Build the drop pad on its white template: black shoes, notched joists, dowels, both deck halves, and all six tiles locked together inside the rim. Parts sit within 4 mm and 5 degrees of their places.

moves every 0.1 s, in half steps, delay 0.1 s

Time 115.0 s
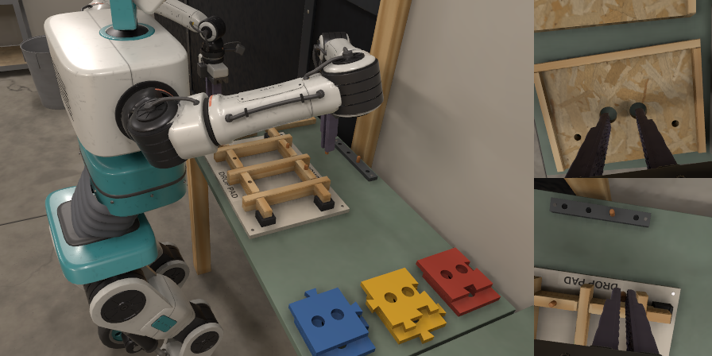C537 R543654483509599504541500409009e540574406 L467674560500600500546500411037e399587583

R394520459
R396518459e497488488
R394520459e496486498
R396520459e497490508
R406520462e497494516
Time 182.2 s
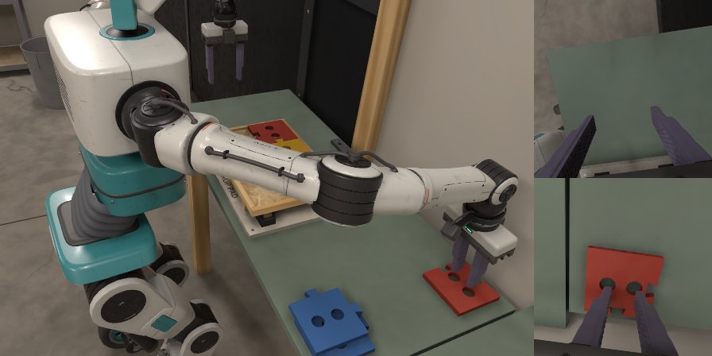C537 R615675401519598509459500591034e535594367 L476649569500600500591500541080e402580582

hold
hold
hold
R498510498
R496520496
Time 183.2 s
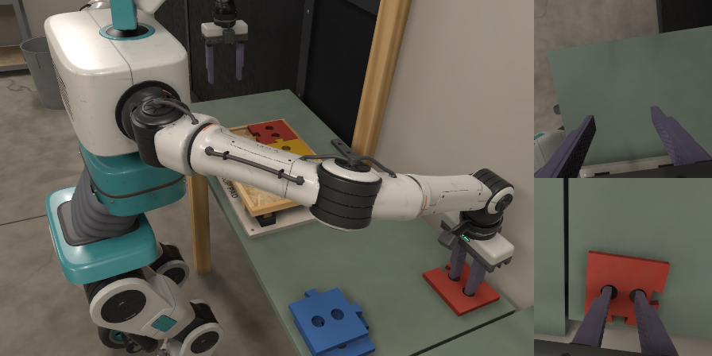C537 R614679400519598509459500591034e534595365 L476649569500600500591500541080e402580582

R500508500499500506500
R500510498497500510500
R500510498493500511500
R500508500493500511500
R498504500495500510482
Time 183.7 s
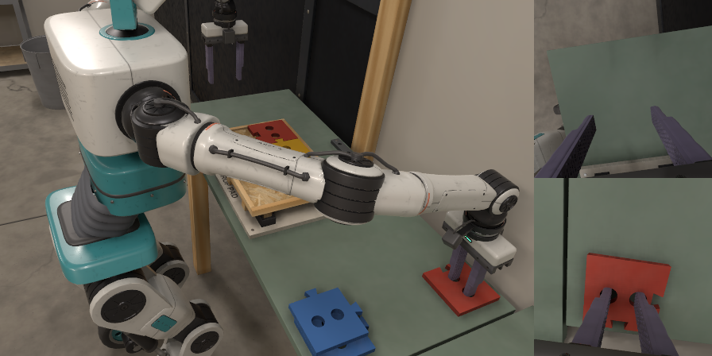C537 R614681400512599505459500591034e538596373 L476649569500600500591500541080e402580582

hold
R500502500
hold
R502498500
R502488500
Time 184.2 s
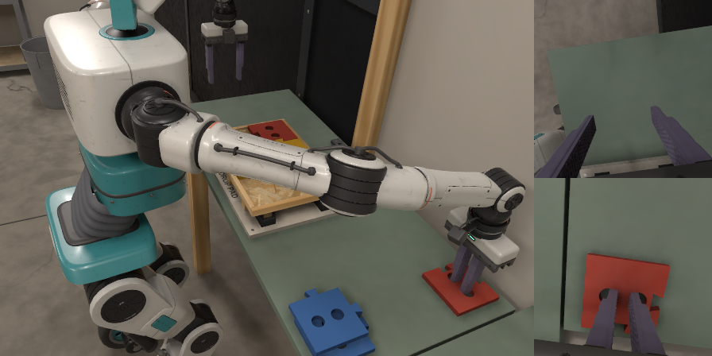C537 R614681400508600504459500591017e539597375 L475649569500600500591500541080e402580582

R498472500
R489446507
R477424514500500502500
R454416526
R431420536498500502500e474458454
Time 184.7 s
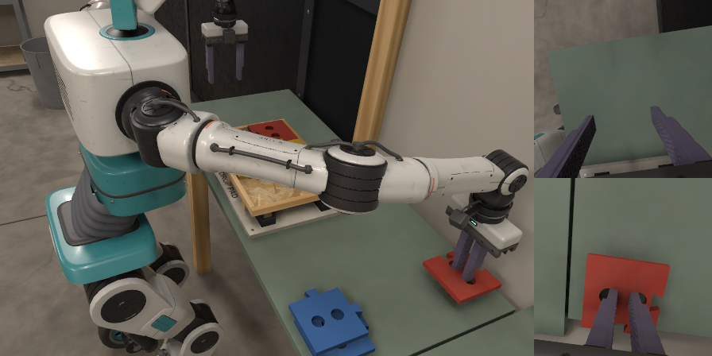C537 R610668402508600504459500591017e536590369 L476649569500600500591500541080e402580582

R412440546498500504500e474468458
R400464553e477480464
R396486555498500504500e481492472
R397496557499500506500
R397502557
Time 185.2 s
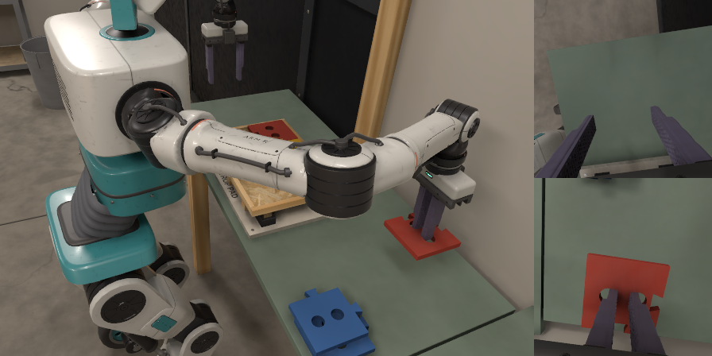C537 R585656416506600502459501591017e530585359 L476649569500600500591500541080e402580582

R397504557501500506500
R397504557499500506500
R397506557499500506500
R397506557e510486519
R397504557499500506500e515478531
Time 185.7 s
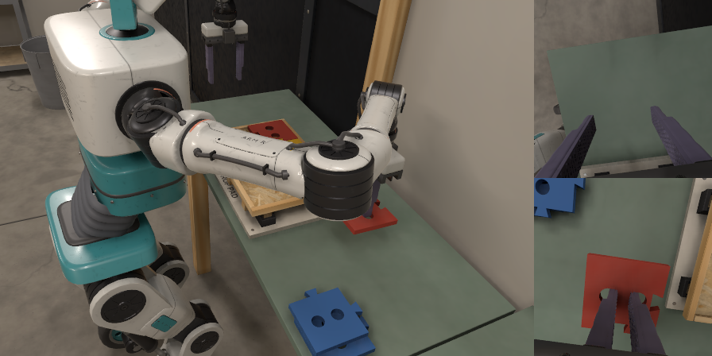C537 R556658432503600501459501591017e530583361 L476649569500600500591500541080e402580582

R396504555
R397504557498500504500
R397504557501500506500
R398504555501500506500
R408504550e518478573
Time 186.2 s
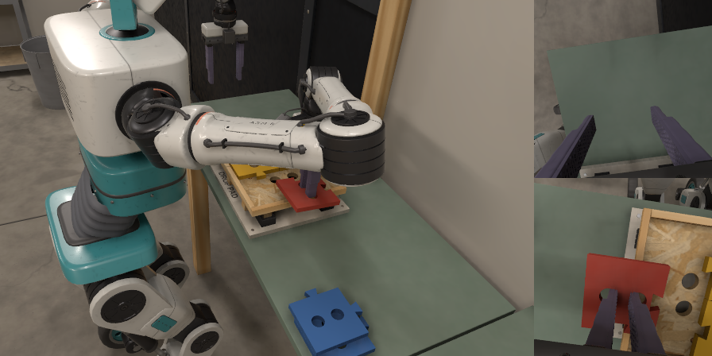C537 R528659448499600499459500591017e537578376 L476649569500600500591500541080e402580582

R422504543498500504500
R446502529
R468502519
R485500509
hold
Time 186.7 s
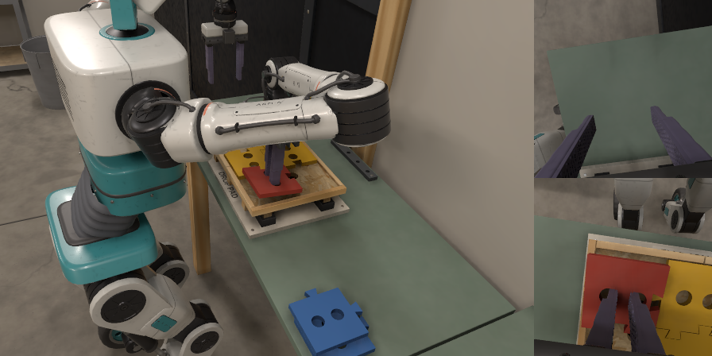C537 R512660456498600498459501591017e539575389 L476649569500600500591500541080e402580582

R500498500502500502500
hold
hold
R500508500
R502516500498500500500
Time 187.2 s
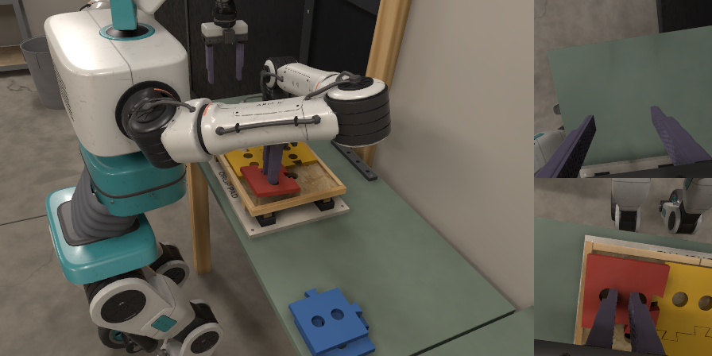C537 R512660457497600499459499591017e539576388 L476649569500600500591500541080e402580582

R502514500
R500508500
R496504498
R494502499502500498500
R496500498503500492500
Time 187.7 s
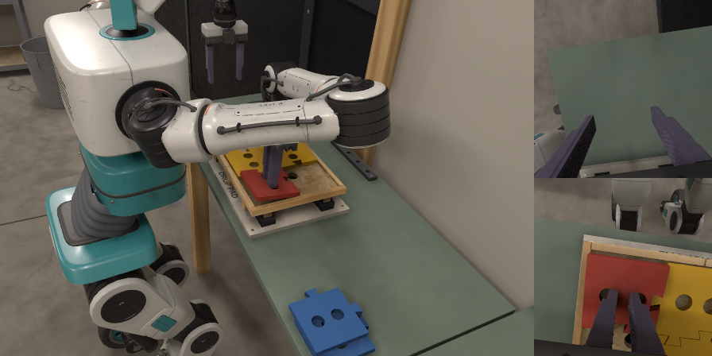C537 R512663456497600498459500591017e540577389 L476649569500600500591500541080e402580582

R500502500507500485500
R502504500507500485500
R502504500505500490500
R500502502
R500502502500500498500
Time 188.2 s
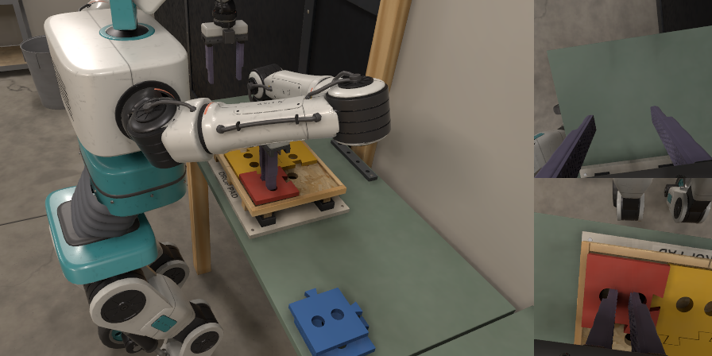C537 R512663456508600503459500591017e539576390 L476649569500600500591500541080e402580582

R500500500
hold
hold
R500502500
R500506500
R500508500
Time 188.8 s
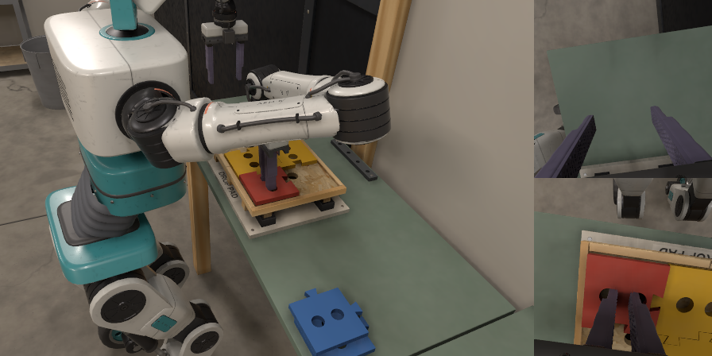C537 R512664456508600503459500591017e540576390 L476649569500600500591500541080e402580582

R500508500502500500516
hold
hold
hold
hold
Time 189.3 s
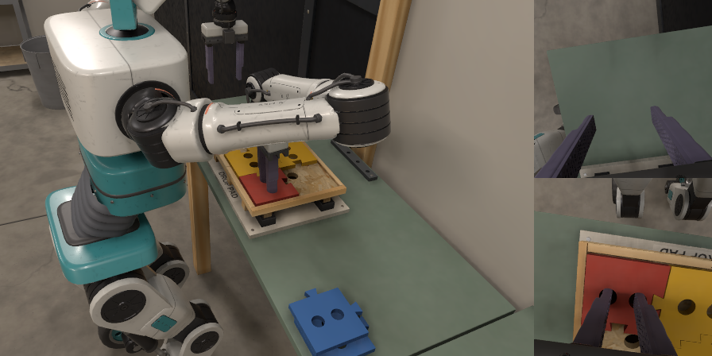C537 R512665456508600504459500591033e540577390 L476649569500600500591500541080e402580582

R500494500
R500486500
R500472500e493482495
R500464498500498500500e489474493
R507470491500494500500e490486481
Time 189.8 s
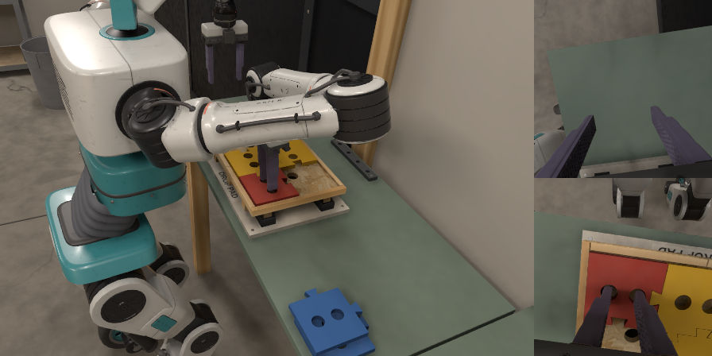C537 R512660456508600504459500591033e538573389 L476649569500600500591500541080e402580582

R516482478500486500500
R528494457500474498500
R541504436502462498500
R551512419502450498500
R554518409502444496500
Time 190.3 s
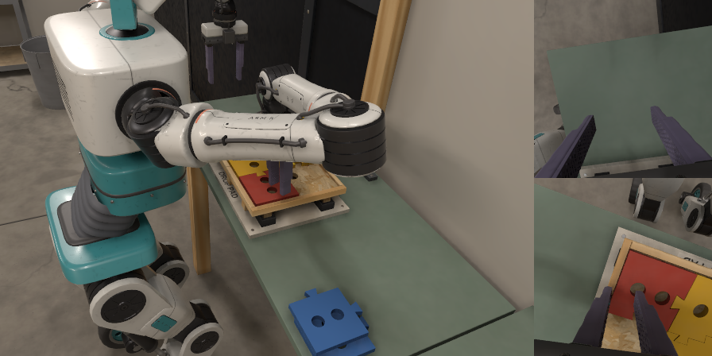C537 R521659442508599508434499575033e532580365 L476649569500600500591500541080e402580582

R550520403504442496500
R545520400502442496500
R543520398502442496500
R539520398502440498500
R535520395504440498500e395560447
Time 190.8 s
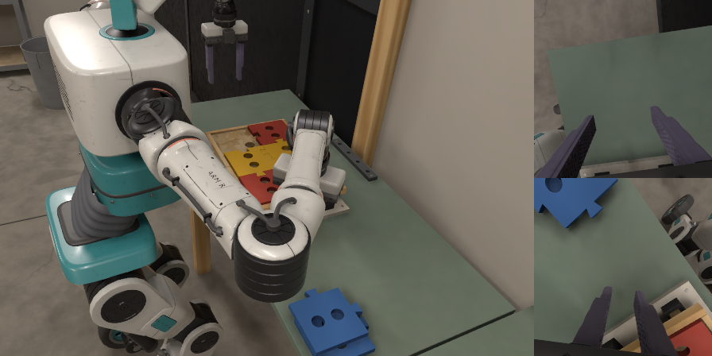C537 R533664415504599515404500528033e503600334 L476649569500600500591500541080e402580582

R533520393504442498500e404558462
R526520391502442500500
R523520392502442500500
R517520398502448500500e453520490
R512518413502454500500e469514495
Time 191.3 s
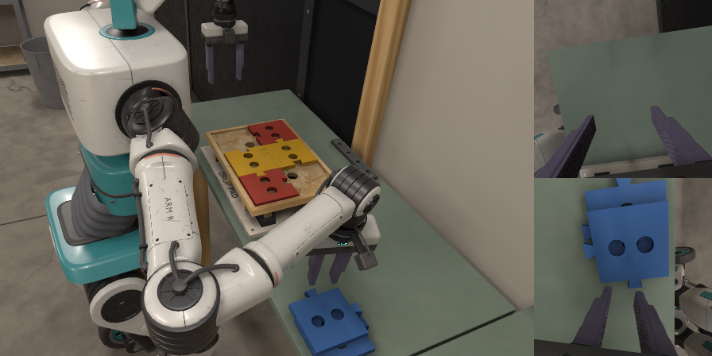C537 R539670385495598520403500475033e482611328 L475649569500600500591500541080e402580582

R511514439500468500500
R507508461498480500500
hold
R502500496
hold
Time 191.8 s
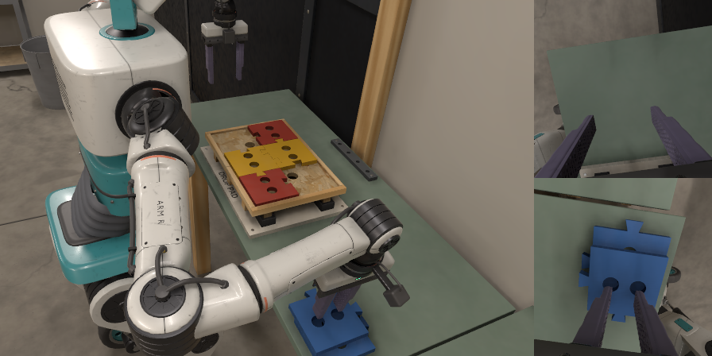C537 R540672375491598519409500459033e480611327 L476649569500600500591500541080e402580582

R500500500
R500502500
R500510498
R502520496
R502518496
R502512496
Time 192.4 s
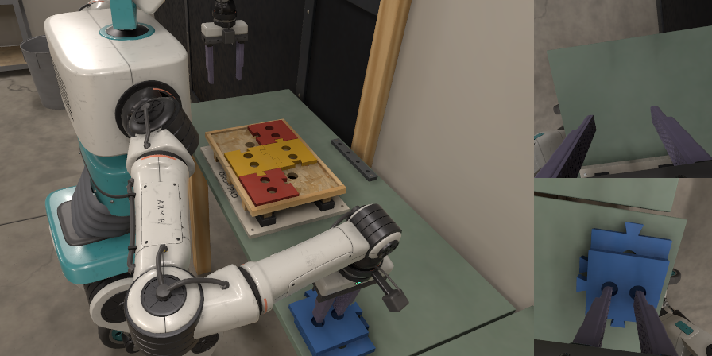C537 R540675375491598519409500459033e480611327 L476649569500600500591500541080e402580582

R502506496
R503504494
R504506496496500496500
R502508498492500495500
R500510498485500493500e504502502
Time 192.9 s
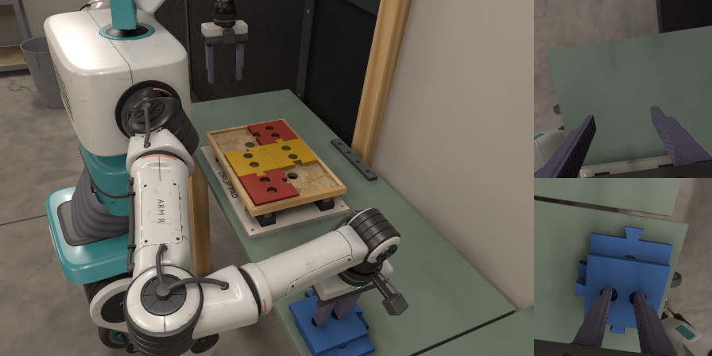C537 R541677374493599516409500459033e480610327 L475649569500600500591500541080e402580582

R500510498479500492500
R500508500479500492500
R500504500483500491483
R500502500492500495500
hold
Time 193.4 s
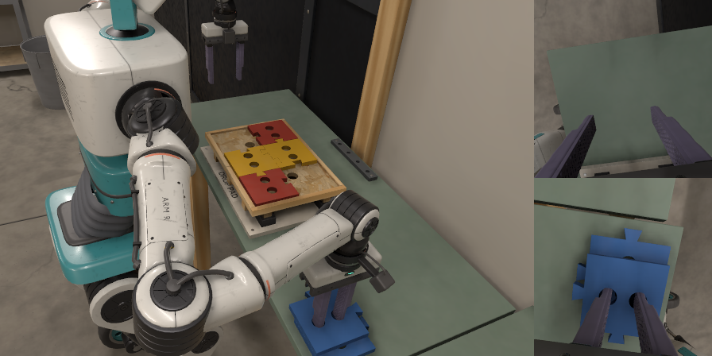C537 R541678374500600500409500459023e482609327 L476649569500600500591500541080e402580582

hold
R500498500
R500488500
R500474502500498500500
R499450514500494500500
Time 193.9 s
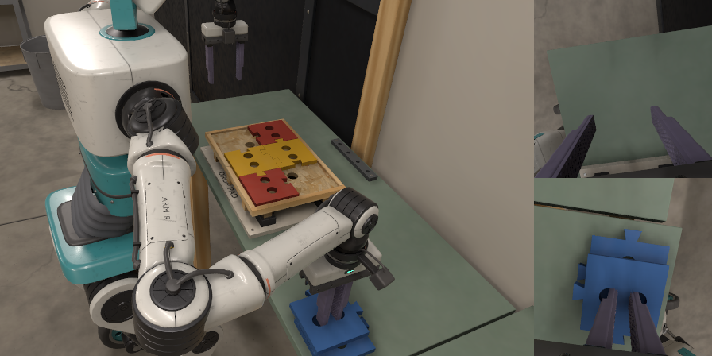C537 R541676374500600500409500459017e482609327 L476649569500600500591500541080e402580582

R499428530498486500500e531494507
R497418556498472500500e556484515
R497422581498460502500e581470525
R495444601496452502500
R494466615496446500500
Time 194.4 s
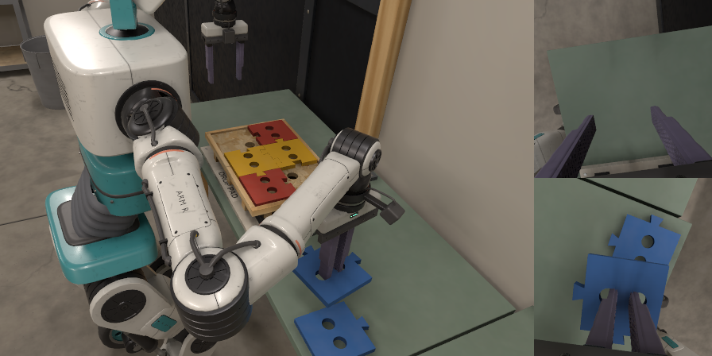C537 R540656392500600498425498434017e499602332 L476649569500600500591500541080e402580582

R493484621496442498500
R495496621496442498500
R495502621496442500500
R495502621498442500500
R495500621500442498500e570450608
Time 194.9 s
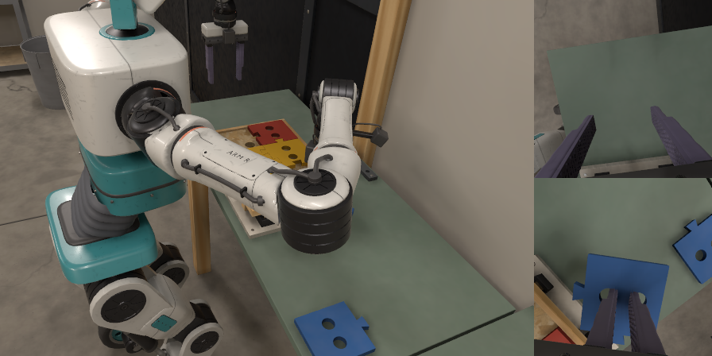C537 R539654425503600493472494404017e527586355 L476649569500600500591500541080e402580582

R495500621500442496500
R495500621500442496500
R495502621500444498500
R498508609500448498500
R498516595500456498500
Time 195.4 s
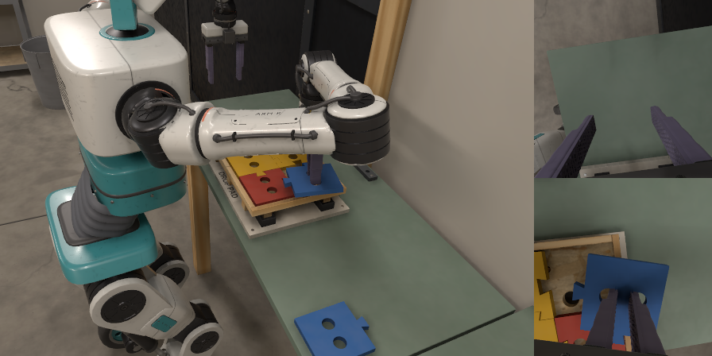C537 R537655457509599494525491404017e540578388 L476649569500600500591500541080e402580582

R500520566502468498500
R502518540502482498500
R502510518502492498500
R501504506
R500500500502500500500
